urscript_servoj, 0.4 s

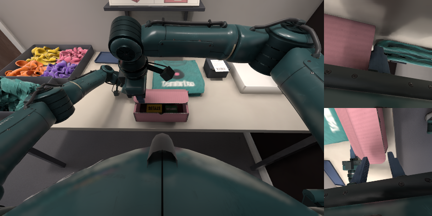R joints 91 4 -86 98 76 -94 3, 416 68 212, 27 0 -96, -96 1 -27, 42. L joints 64 16 -79 27 137 -71 -103, 600 82 39, -2 -85 -53, 100 -2 0, 0. Torso joints 410. Base. Head 0 52. Camera 105 0 530, 62 0 -79, 0 -100 0
servoj([1.5957, 0.0764, -1.5088, 1.7137, 1.3313, -1.6428, 0.0564]) # right
rq_move(158) # right
servoj([1.1248, 0.2778, -1.3810, 0.4725, 2.3954, -1.2416, -1.7930]) # left
rq_move(255) # left
set_torso([0.410])
set_base([0.000, 0.000, 0.0000])
set_head([0.0014, 0.9075])

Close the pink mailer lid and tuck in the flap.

servoj([1.5261, -0.0337, -1.4211, 1.1381, 1.6132, -1.7416, -0.3787]) # right
rq_move(114) # right
set_base([0.000, 0.000, -0.0001])
set_head([0.0028, 0.9066])
